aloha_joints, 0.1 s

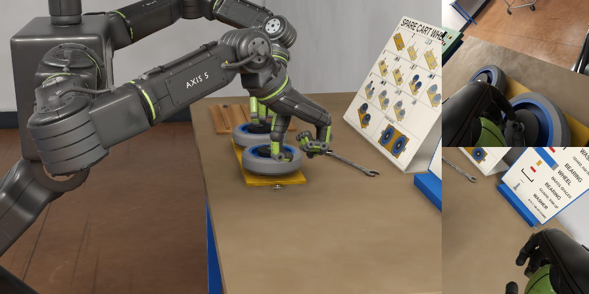R joints 84 87 -67 117 88 -70 16, 425 -364 120, 0 0 -100, 96 27 0, 13, tips 18 27 107, 17 67 107, 7 43 74, -10 40 66, -22 39 59. L joints 109 38 -114 95 140 -63 -74, 428 99 51, -1 1 -100, 39 92 1, 8, tips 18 -31 106, 18 -64 108, 6 -44 73, -10 -39 64, -22 -39 57. Torso joints 331. Base. Camera 200 -1458 508, 8 95 -31, 100 -9 -2
[1.904, 0.666, -1.995, 1.651, 2.452, -1.102, -1.296, 0.08, 0.018, -0.031, 0.106, 0.018, -0.064, 0.108, 0.006, -0.044, 0.073, -0.010, -0.039, 0.064, -0.022, -0.039, 0.057, 1.473, 1.514, -1.169, 2.042, 1.535, -1.223, 0.279, 0.14, 0.018, 0.027, 0.107, 0.017, 0.067, 0.107, 0.007, 0.043, 0.074, -0.010, 0.040, 0.066, -0.022, 0.039, 0.059, 0.331, 0.000, 0.000, 0.000]

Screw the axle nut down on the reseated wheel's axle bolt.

[2.040, 0.756, -2.146, 1.860, 2.327, -0.752, -0.833, 0.08, 0.018, -0.030, 0.107, 0.018, -0.063, 0.107, 0.006, -0.044, 0.074, -0.010, -0.040, 0.066, -0.022, -0.039, 0.059, 1.469, 1.516, -1.172, 2.043, 1.533, -1.218, 0.278, 0.14, 0.017, 0.027, 0.106, 0.017, 0.067, 0.107, 0.007, 0.043, 0.074, -0.010, 0.040, 0.066, -0.021, 0.039, 0.060, 0.333, 0.000, 0.000, 0.000]
